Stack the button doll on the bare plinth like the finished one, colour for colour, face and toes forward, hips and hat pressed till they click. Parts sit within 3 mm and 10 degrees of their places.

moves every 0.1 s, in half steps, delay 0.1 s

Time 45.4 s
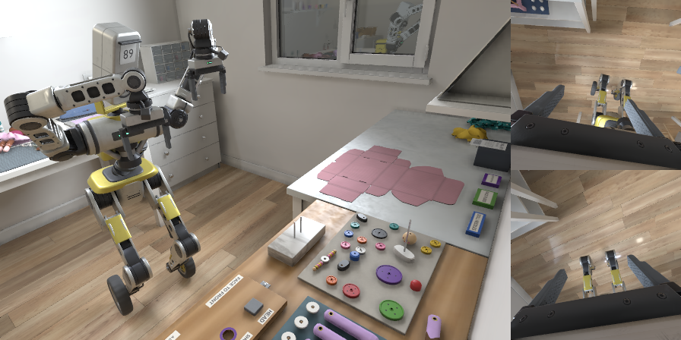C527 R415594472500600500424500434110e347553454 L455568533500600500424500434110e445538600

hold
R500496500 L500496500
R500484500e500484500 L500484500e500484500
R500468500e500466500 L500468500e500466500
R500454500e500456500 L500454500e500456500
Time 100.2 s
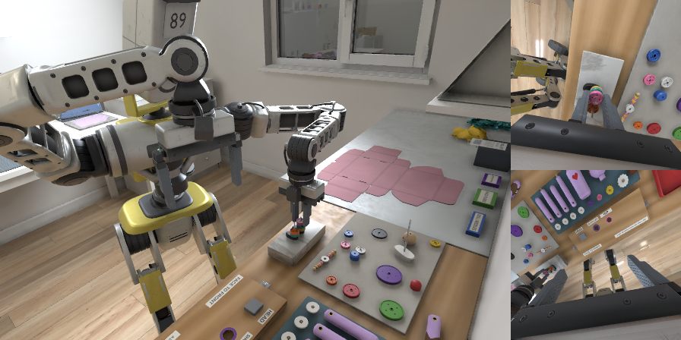C527 R477570366500600500416500446110e406528358 L524633429500600500577500436024e555581494

hold
hold
L500500500500500500510
hold
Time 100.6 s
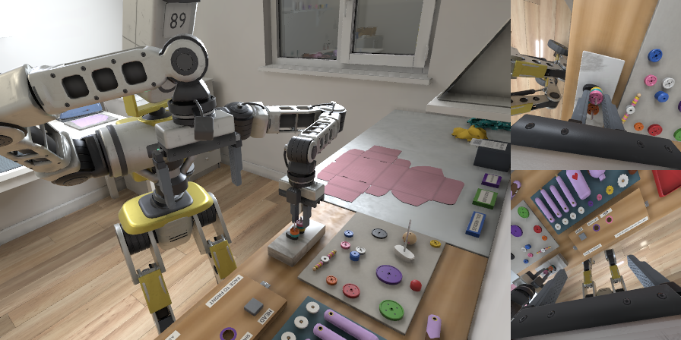C527 R477570366500600500416500446110e406528358 L524634429500600501577500436025e555581494

hold
hold
L500488500
L500470500e503486501
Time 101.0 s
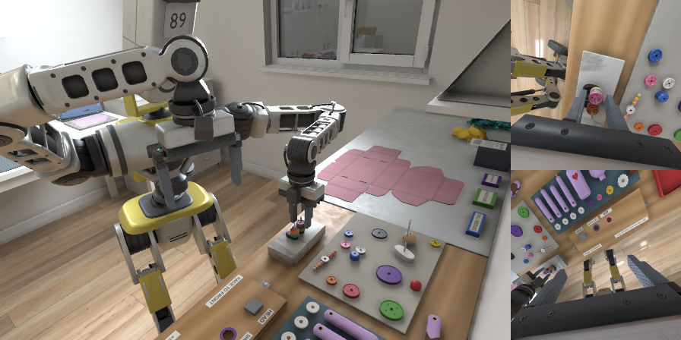C527 R477570366500600500416500446110e406528358 L524634429500600501577501436034e555581494

L508448499e503478501
L525430497
L548432491
L575448487
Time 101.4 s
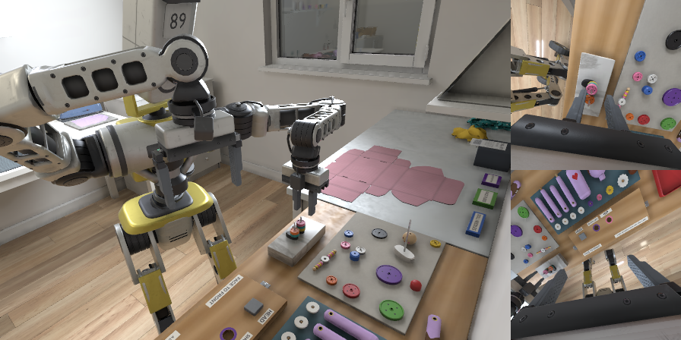C527 R477570366500600500416500446110e406528358 L528621428500600500577500436034e555578494

L594464486
L600476486
L602488485
L603496482499500498500
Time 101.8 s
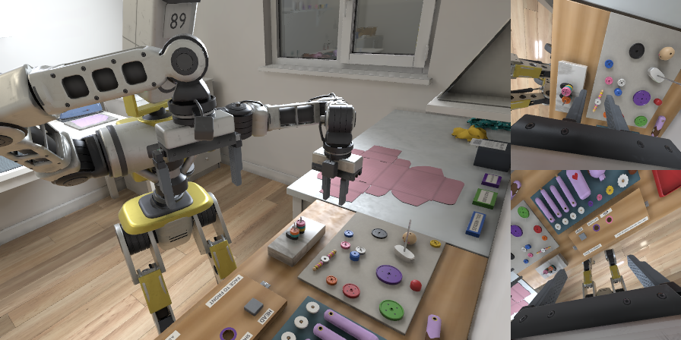C527 R477570366500600500416500446110e406528358 L548614425499600500577501436034e555576495

L603504482
L604510484
L604518484
L601526483
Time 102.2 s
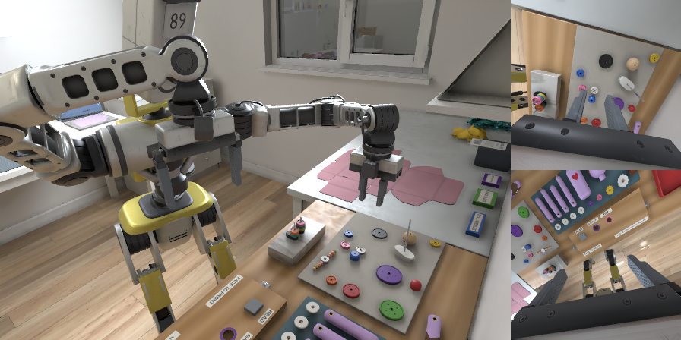C527 R477570366500600500416500446110e406528358 L573615422499600500577501436034e556577490

L599534484
L595542485
L591552485
L587560485
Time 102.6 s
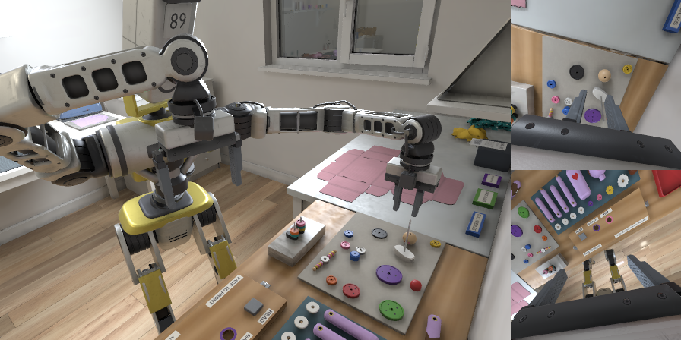C527 R477570366500600500416500446110e406528358 L594624419499600500577501437034e558579480

L578568486
L566572488
L553566492
L535550495
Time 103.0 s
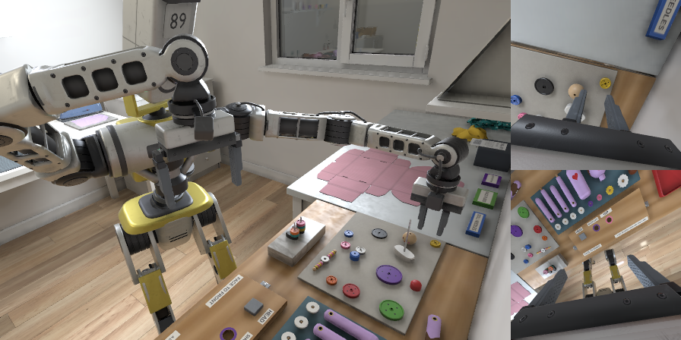C527 R477570366500600500416500446110e406528358 L607636417499600500577501437034e557582470

L520530496
L507514497
hold
hold
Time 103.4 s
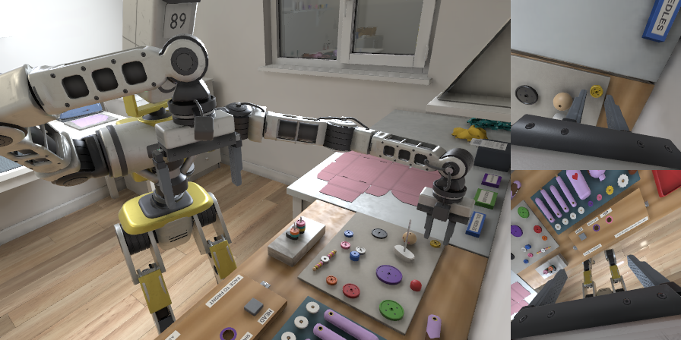C527 R477570366500600500416500446110e406528358 L611642416500600500577500436034e556584463

hold
L500512500
L502522499
L502522499
L499514498
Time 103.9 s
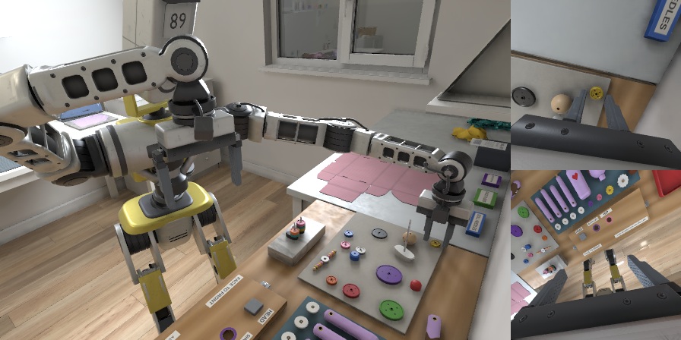C527 R477570366500600500416500446110e406528358 L611644416500600500577500436034e556585463

L499508498
hold
L501500502
L501500502500500500466
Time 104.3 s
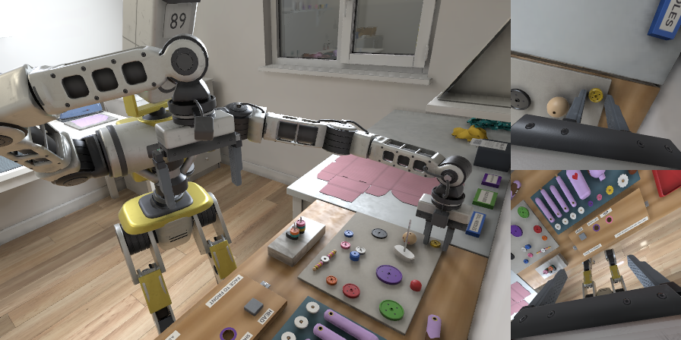C527 R477570366500600500416500446110e406528358 L611646416500600500577500436034e556586462

hold
hold
hold
L498496501
L497480499
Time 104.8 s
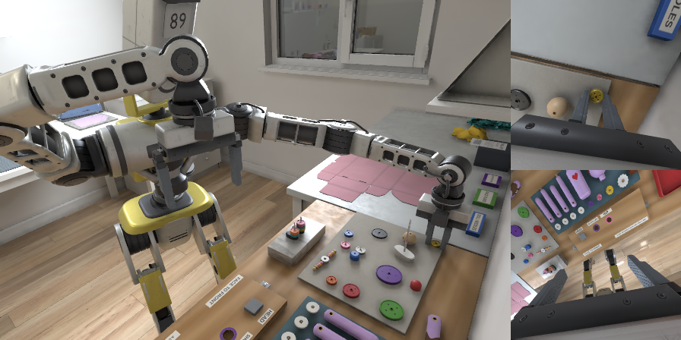C527 R477570366500600500416500446110e406528358 L611646416500600500577500436024e556586462

L492460501
L468442502
L443434503
L421442506
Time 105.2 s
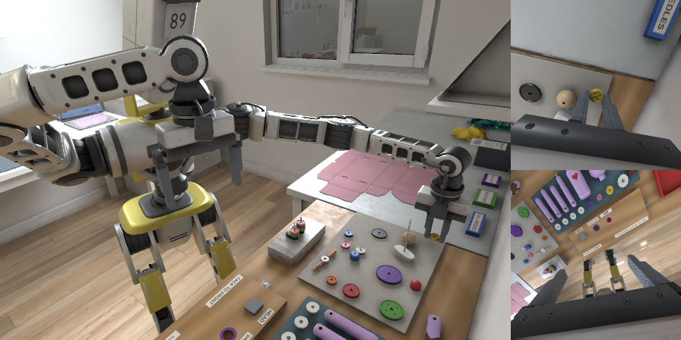C527 R477570366500600500416500446110e406528358 L606637416500600500577500436024e557582471

L404456508
L395470508e499488561
L393478508e497486551
L393482507
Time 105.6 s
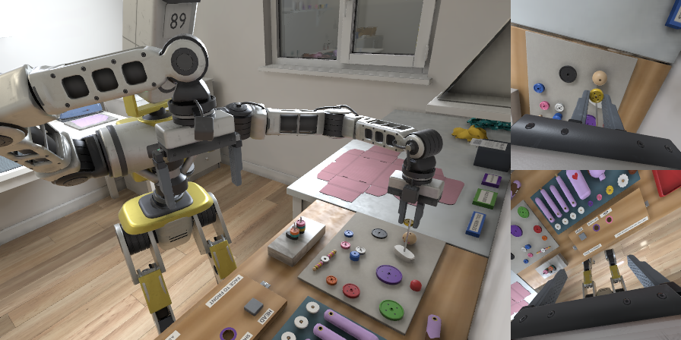C527 R477570366500600500416500446110e406528358 L589628417501600500577499436024e557581482

L391488507
L391492507
L393492507
L393494507
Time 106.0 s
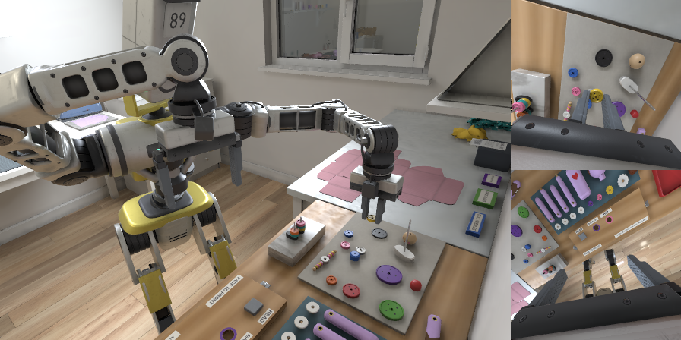C527 R477570366500600500416500446110e406528358 L563625419501600500577499436024e556579491

L391498507
L391500507
L391500507
L395500506
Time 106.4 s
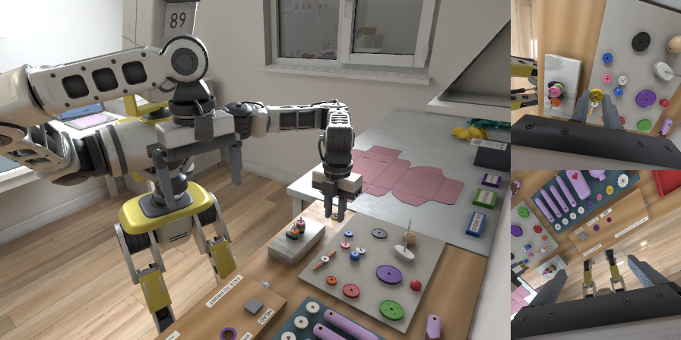C527 R477570366500600500416500446110e406528358 L539624421501600500577499436024e556580489

L403500506
L427500506e504500468
L451500502
L477500501
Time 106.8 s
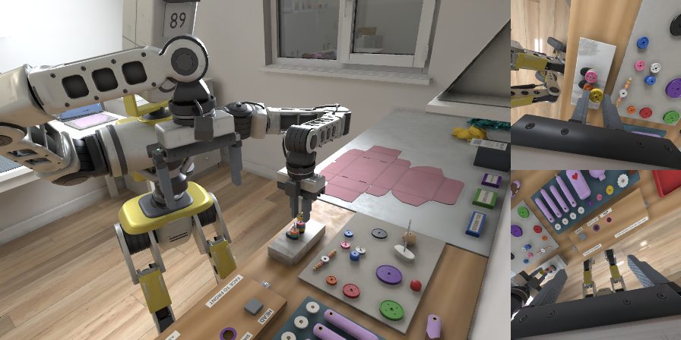C527 R477570366500600500416500446110e406528358 L521624422501600500577499436024e557580482

L492500501
hold
hold
L502510499
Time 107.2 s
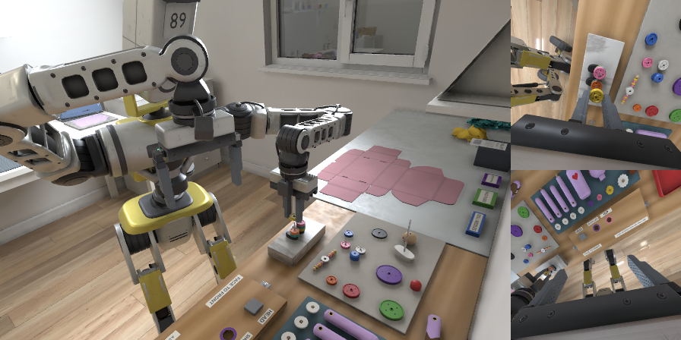C527 R477570366500600500416500446110e406528358 L519624422500600500577500436024e557581482

L503520501
L503520501
L500518500
L499522498
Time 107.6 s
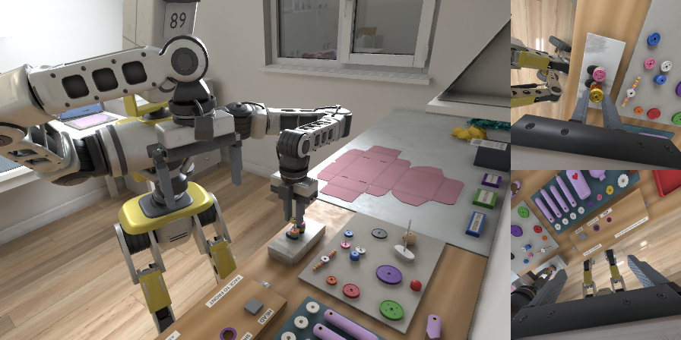C527 R477570366500600500416500446110e406528358 L519628422500600500577500436024e557582483

L500528500
L500526500
L500520500
hold
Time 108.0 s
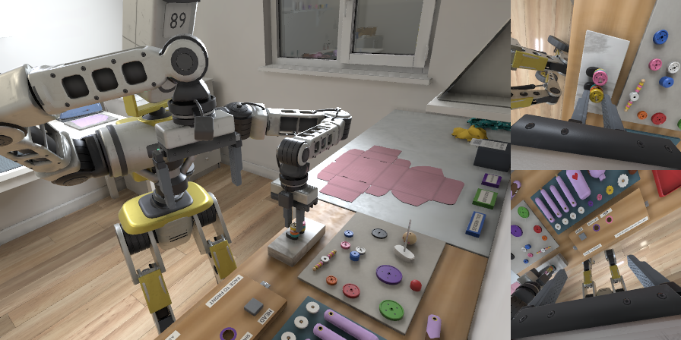C527 R477570366500600500416500446110e406528358 L519633422500600500577500436024e557583483

hold
hold
L500500500500500500510
hold
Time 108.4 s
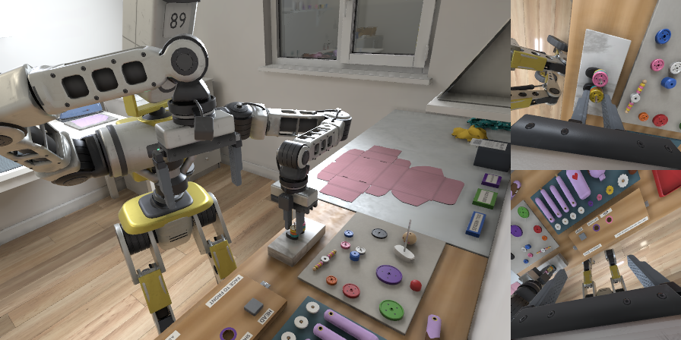C527 R477570366500600500416500446110e406528358 L519634422500600500577500436033e557584483

hold
hold
L500488500500498500500
L500468500500494500500
L505444491500484500500
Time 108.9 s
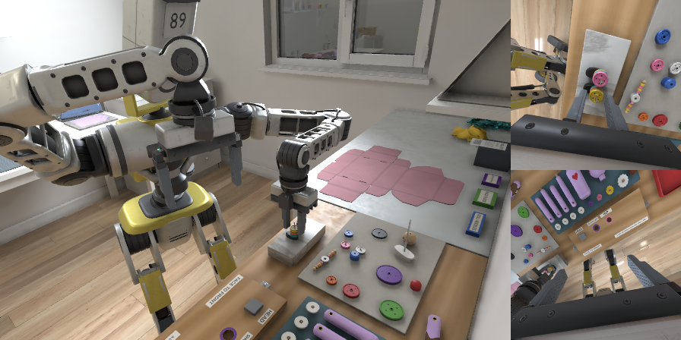C527 R477570366500600500416500446110e406528358 L519632422500600500578500437034e557583483

L513426478500474500500
L521442461500466500500
L529484443500462500500
L535522436500462500504
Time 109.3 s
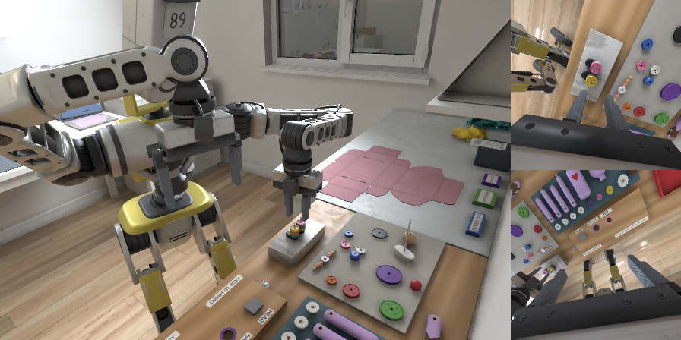C527 R477570366500600500416500446110e406528358 L522620417500600500588500452034e558580478

L533544442500462500500
L530554445500462500500
L530558445500462500500
L531560442499462498500e495516465
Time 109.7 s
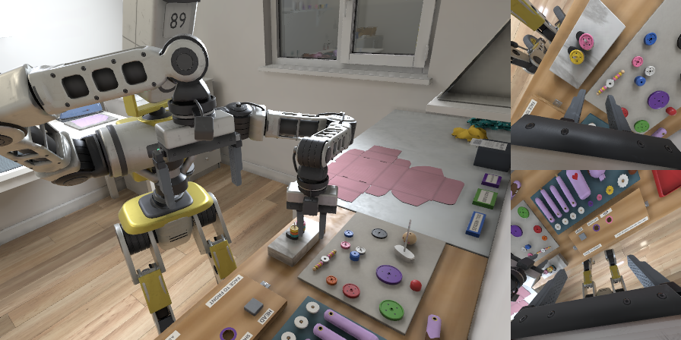C527 R477570366500600500416500446110e406528358 L529627405500600501598500479038e557584470

L534560441499464498500e491520463
L531550444497470499500e490520463
L523534456498480501500
L517518472500490500500
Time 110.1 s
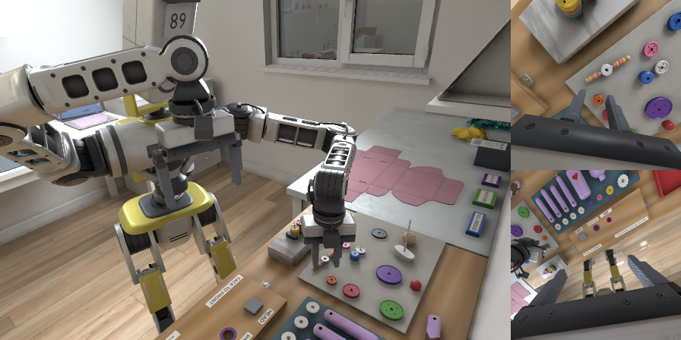C527 R477570366500600500416500446110e406528358 L536639392500600500600500505038e555588461

L508506488499496498500
hold
hold
hold
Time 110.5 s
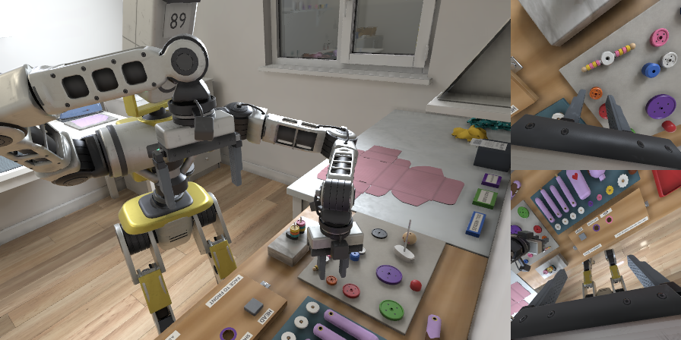C527 R477570366500600500416500446110e406528358 L538642389500600500599500510038e554589459

L500512500
L500522500
L500522500
L500516500
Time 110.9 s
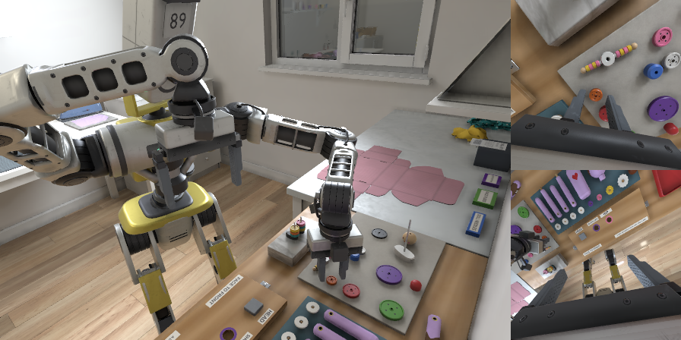C527 R477570366500600500416500446110e406528358 L538645389500600500600500510038e554591459

hold
hold
L499500498500500500462
hold
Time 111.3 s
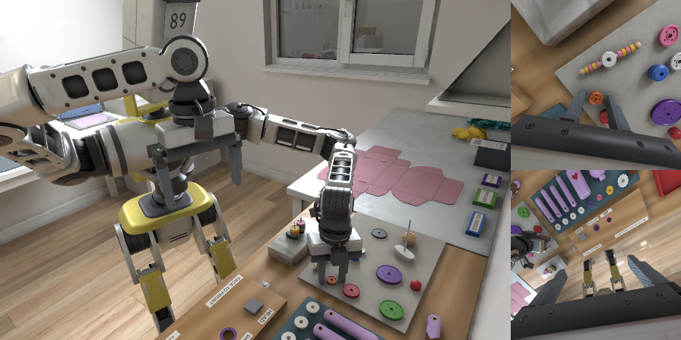C527 R477570366500600500416500446110e406528358 L538646389500600500600500510038e554591459

hold
hold
L501496502
L500478504500504500500
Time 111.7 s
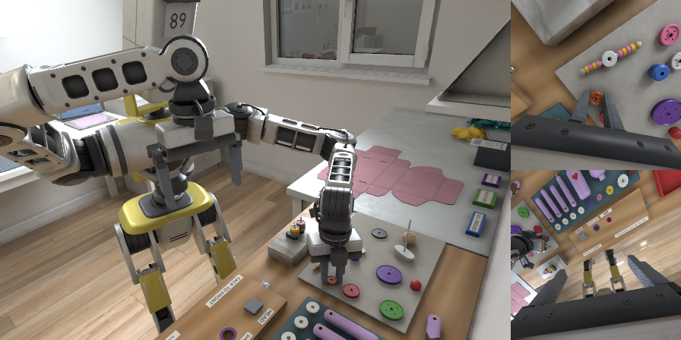C527 R477570366500600500416500446110e406528358 L538646388500600500600500510024e554591459

L497458510500510500500
L492446527500520500500
L484444547500530500500
L481452559501536502500
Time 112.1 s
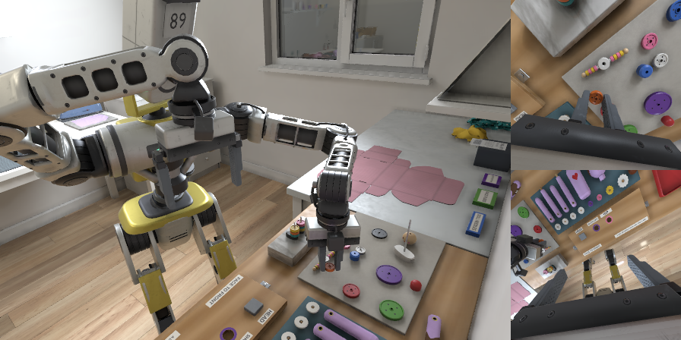C527 R477570366500600500416500446110e406528358 L537637393501600500600499499024e555588461

L480462562501538502500
L480472562502538499500
L480476562502538499500
L480478564501538502500
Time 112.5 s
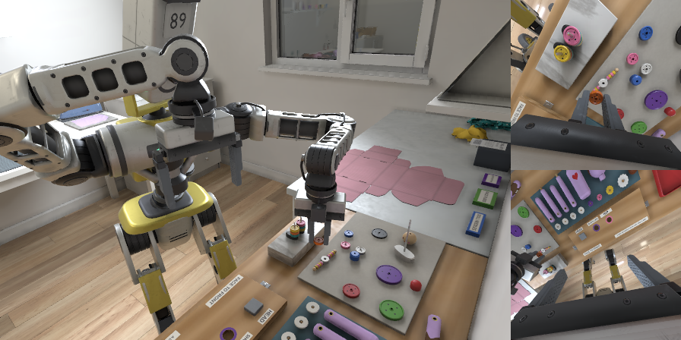C527 R477570366500600500416500446110e406528358 L532629406501600500596499471024e557584472

L479480567501538502500
L476484570500536500500
L476488570502532499500
L481492559503526501500
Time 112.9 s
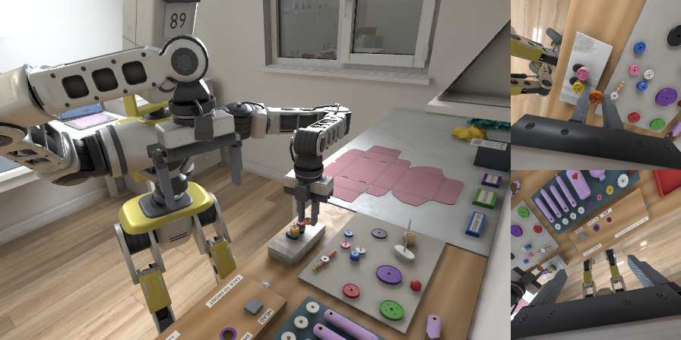C527 R477570366500600500416500446110e406528358 L527625421500600499584499445024e557581484

L487496544501516502500
L492498523500508500500
hold
L500500500
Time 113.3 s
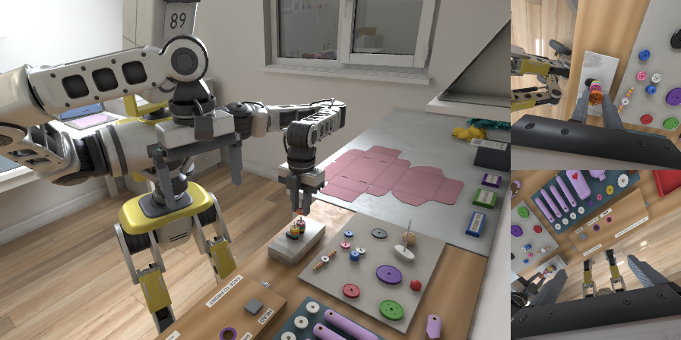C527 R477570366500600500416500446110e406528358 L524624429500600500577500436024e556579493

hold
L502502499
L502512499
L500520500
L500524500
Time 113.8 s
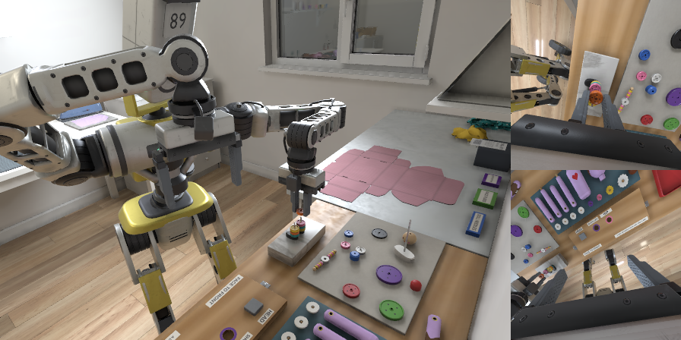C527 R477570366500600500416500446110e406528358 L525625429500600500577500437024e556579493

L500524500
L502522499
L500520500
L500514500
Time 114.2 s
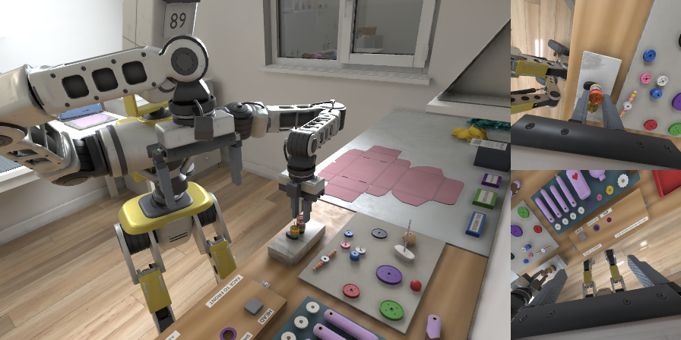C527 R477570366500600500416500446110e406528358 L525631429500600500577500437024e555580494

hold
hold
L500500500500500500510
hold
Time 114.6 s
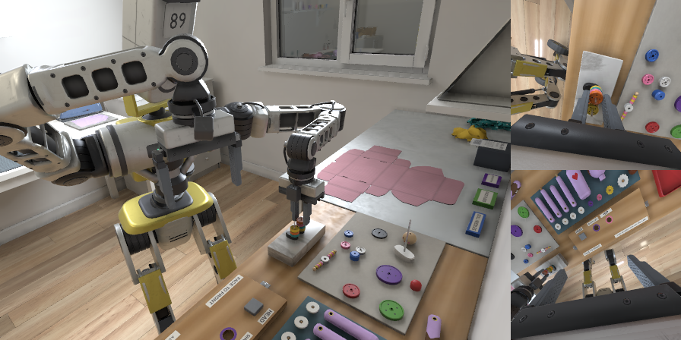C527 R477570366500600500416500446110e406528358 L525632429500600500577500437024e555581494

hold
hold
L502490499500502500500
L502470499500506500500
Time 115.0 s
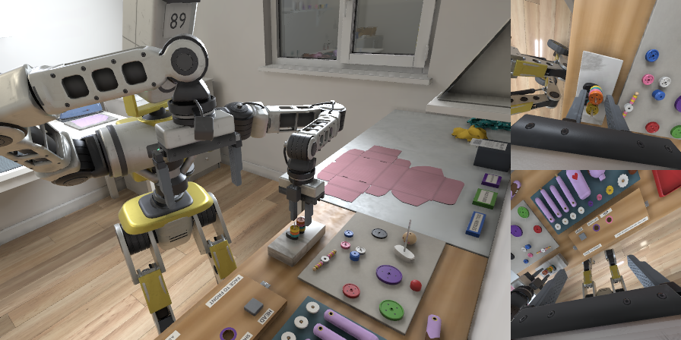C527 R477570366500600500416500446110e406528358 L525631429500600500577500436034e555580494

L511454496500516500500
L526450490500526500500
L542470485500534500500
L551502482500538500500
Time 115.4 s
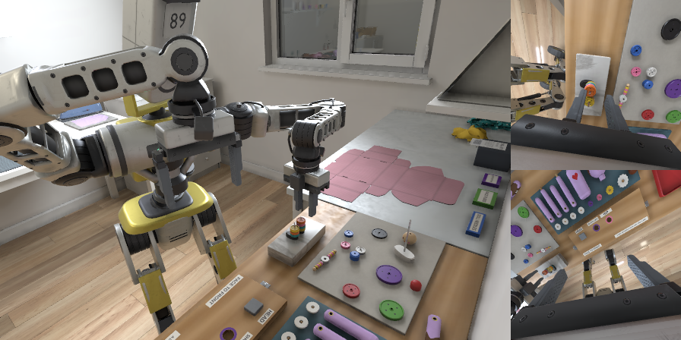C527 R477570366500600500416500446110e406528358 L529622427500600500567499426034e555579493

L553526481500538500504
L549536482500538500500
L545540484502538499500
L543542485500538500500
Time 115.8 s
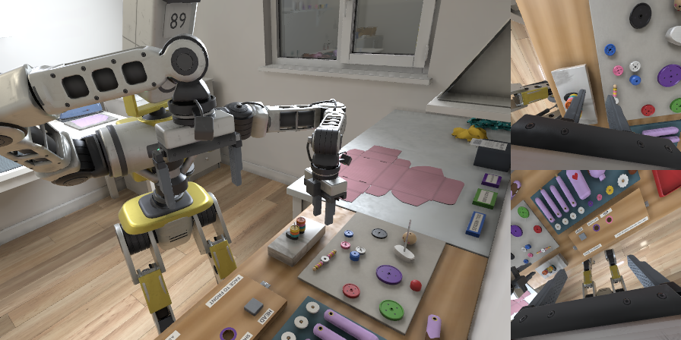C527 R477570366500600500416500446110e406528358 L541629423500600500540500408038e555580493

L545546484500536500500e501506497
L547548483499536498500e501506493
L541542484499530498500e502508488
L532534489500522500500
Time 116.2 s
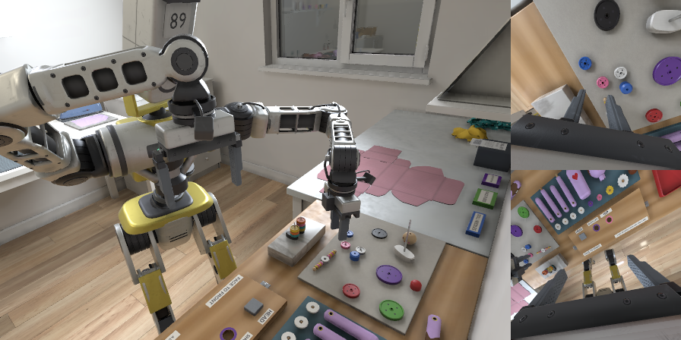C527 R477570366500600500416500446110e406528358 L549638420500600500518500402038e556581492

L523522493500512500500
hold
hold
hold
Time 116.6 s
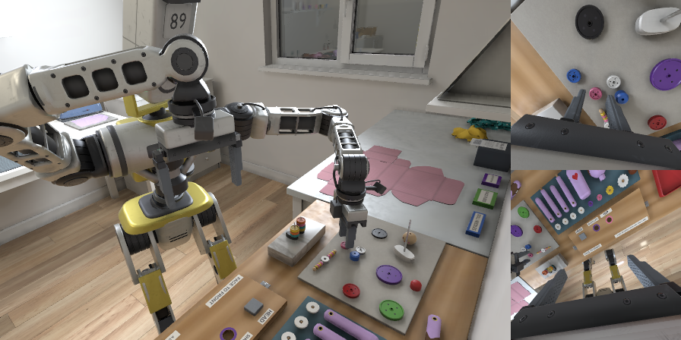C527 R477570366500600500416500446110e406528358 L553642419500600500510501401038e556583490

hold
L500512500
L500522500
L500522500
L500514500
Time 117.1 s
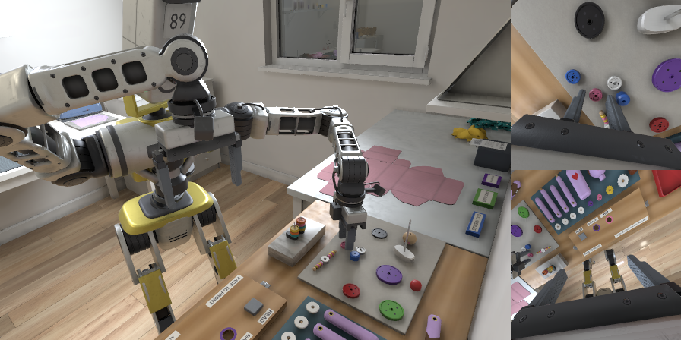C527 R477570366500600500416500446110e406528358 L553645419500600500511500401038e556584490

hold
L500502500
L500500500500502500462
hold
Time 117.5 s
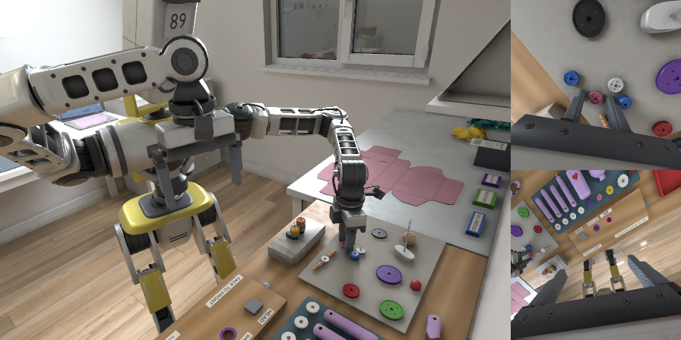C527 R477570366500600500416500446110e406528358 L553646419500600500510500401038e556584490

hold
hold
hold
hold
L494482500500494500500
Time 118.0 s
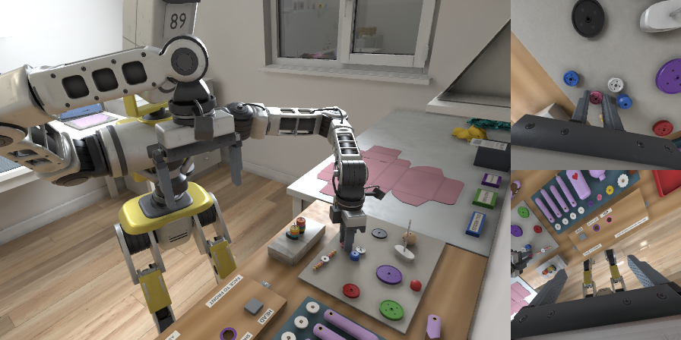C527 R477570366500600500416500446110e406528358 L553646419500600500510500400023e556584490

L484460502500486500500
L461442505500470500500
L438432508500452500500
L420432511500440500500
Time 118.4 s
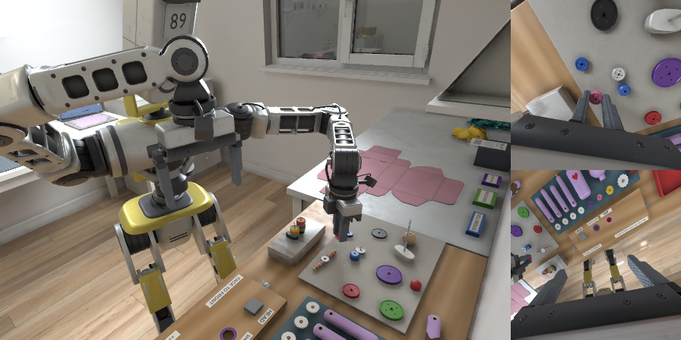C527 R477570366500600500416500446110e406528358 L547637419500600500526500403023e556582491

L414438511500434500500
L409452511501436502500
L411468510501444502500
L428486509501460502500
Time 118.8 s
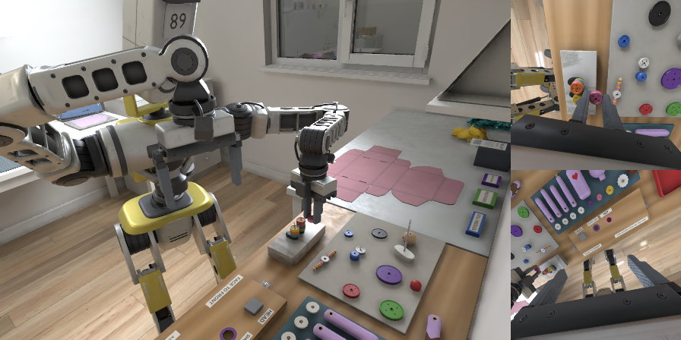C527 R477570366500600500416500446110e406528358 L528624422500600500567500425023e557580488

L453502506501476502500
L477506503500488500500
L492504501
hold
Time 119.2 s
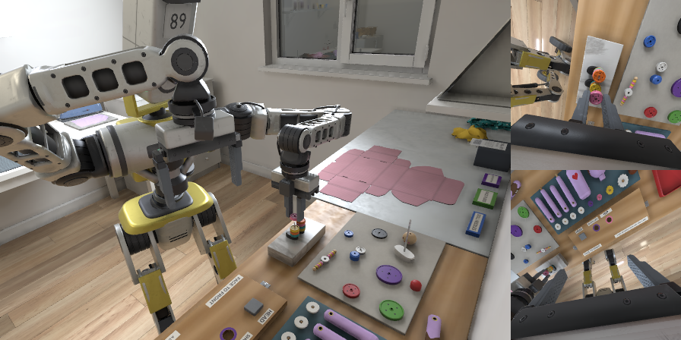C527 R477570366500600500416500446110e406528358 L520624423500600500578500437023e557581483

hold
L502510499
L502520499e500498506
L501524502
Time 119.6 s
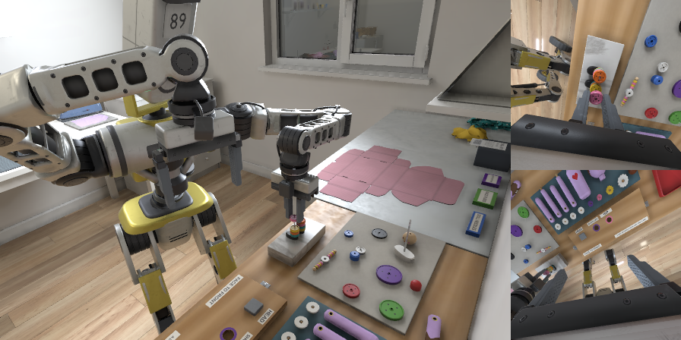C527 R477570366500600500416500446110e406528358 L520626423500600500578500437023e557581483

L500524500
L500524500
L500520500
L500510500
